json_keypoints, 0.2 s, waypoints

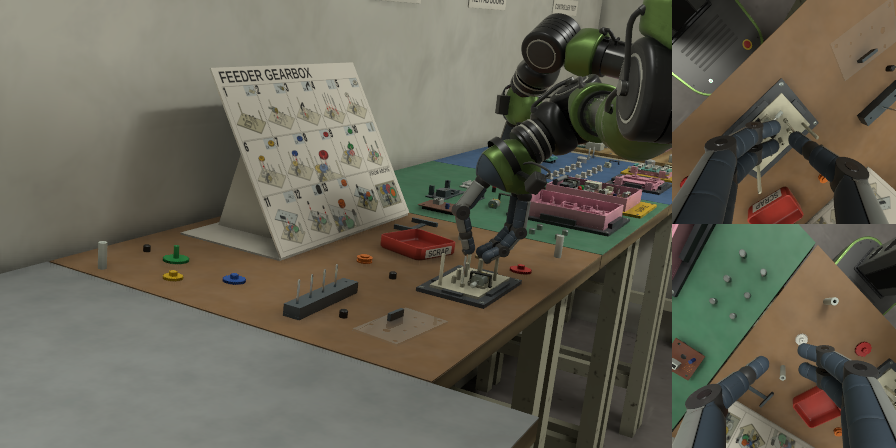R 404 -287 118, -1 0 -100, -71 71 0, 31, tips 0 -25 146, 12 23 147, -12 23 146. L 335 21 68, 19 18 -97, 71 66 26, 9, tips 0 14 145, 12 -12 147, -12 -12 146. Base. Camera -87 1169 391, 48 -84 -25, -86 -51 9
{"right": {"points": [404.7, -287.1, 238.1, 421.7, -305.2, 118.0, 385.6, -269.3, 118.2], "thumb": [0.0, -24.9, 145.5], "index": [11.5, 23.2, 146.8], "middle": [-11.5, 22.8, 146.3]}, "left": {"points": [312.5, -0.1, 184.2, 345.1, 30.7, 72.0, 324.9, 11.9, 64.6], "thumb": [0.0, 13.6, 145.1], "index": [11.5, -12.3, 146.9], "middle": [-11.5, -11.8, 146.4]}, "base": [0.0, 0.0, 0.000]}

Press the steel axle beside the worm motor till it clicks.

{"right": {"points": [403.6, -287.1, 238.6, 420.6, -305.4, 118.5, 384.5, -269.3, 118.7], "thumb": [0.0, -25.1, 145.7], "index": [11.5, 23.1, 146.8], "middle": [-11.5, 22.5, 146.4]}, "left": {"points": [310.9, 3.1, 160.8, 343.7, 33.9, 48.6, 323.2, 14.9, 41.1], "thumb": [0.0, 13.2, 146.1], "index": [11.5, -13.0, 146.7], "middle": [-11.5, -11.6, 146.3]}, "base": [-0.5, 0.3, 0.000]}
